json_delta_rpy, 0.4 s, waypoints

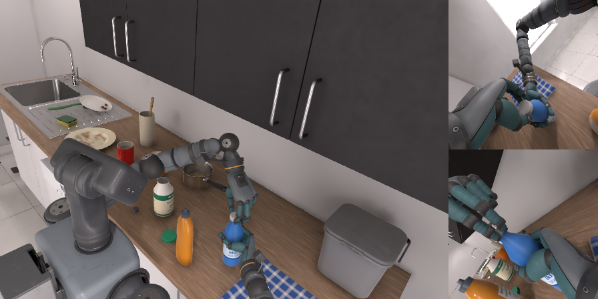R 441 -73 141, -8 100 -2, 100 8 0, 20, tips 15 24 123, 21 64 123, 5 55 124, -12 60 121, -27 74 109. L 442 -99 225, 0 0 -100, 30 95 0, 25, tips 16 -26 124, 25 -65 126, 6 -67 125, -10 -40 61, -21 -40 55. Camera -140 -519 872, 66 56 -51, 68 -73 9

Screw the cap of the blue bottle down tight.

{"right": {"position": {"x": 0.1, "y": -0.1, "z": 0.0}, "rotation": {"roll": -0.1, "pitch": 0.1, "yaw": 0.1}, "grip": 0.19, "thumb": {"thumb_x": 0.5, "thumb_y": -0.6, "thumb_z": 0.0}, "index": {"index_x": 0.0, "index_y": 0.1, "index_z": 0.0}, "middle": {"middle_x": 0.0, "middle_y": 0.1, "middle_z": 0.0}, "ring": {"ring_x": 0.0, "ring_y": 0.1, "ring_z": 0.0}, "little": {"little_x": 0.0, "little_y": 0.1, "little_z": 0.0}}, "left": {"position": {"x": -0.2, "y": 0.2, "z": 0.2}, "rotation": {"roll": 0.1, "pitch": 0.0, "yaw": -0.1}, "grip": 0.10, "thumb": {"thumb_x": 3.0, "thumb_y": -33.0, "thumb_z": -12.0}, "index": {"index_x": -3.0, "index_y": 18.0, "index_z": -6.0}, "middle": {"middle_x": -0.9, "middle_y": 15.0, "middle_z": -6.1}, "ring": {"ring_x": 0.1, "ring_y": -1.3, "ring_z": -3.8}, "little": {"little_x": -0.4, "little_y": -0.8, "little_z": -3.3}}}
